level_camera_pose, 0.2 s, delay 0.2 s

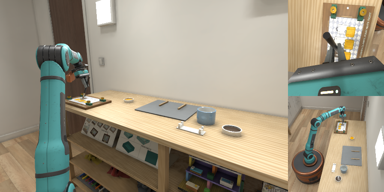R -456 211 1267, 32 94 -11, -33 0 -94, 11. Base. Camera 1180, 0 23 97, 100 2 0
R386553567532594489467500406011 B500500500

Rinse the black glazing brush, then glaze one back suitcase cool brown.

R384553568532594488467500406000
